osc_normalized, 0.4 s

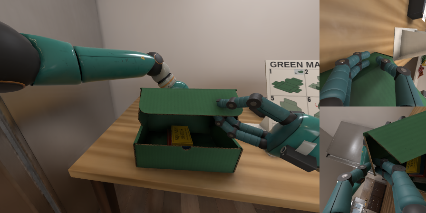R 437 -89 173, 52 83 21, 34 2 -94, 2, tips 0 -10 146, 12 7 146, -12 11 147. L 599 -61 73, 9 -64 -76, -10 -77 63, 13, tips 0 15 146, 12 -14 146, -12 -15 146. Base. Head 8 23. Camera 200 13 271, 91 13 -39, 14 -99 0

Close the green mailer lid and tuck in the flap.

[-0.154, -0.014, 0.091, -0.043, 0.251, 0.103, 0.48, 0.000, -0.102, 0.001, 0.000, 0.090, 0.003, 0.000, 0.076, 0.000, 0.000, 0.000, 0.000, 0.000, 0.000, 0.000, 0.80, 0.000, 0.000, 0.000, 0.000, 0.000, 0.000, 0.000, 0.000, 0.000, 0.000, 0.000, 0.000, 0.000, 0.000]
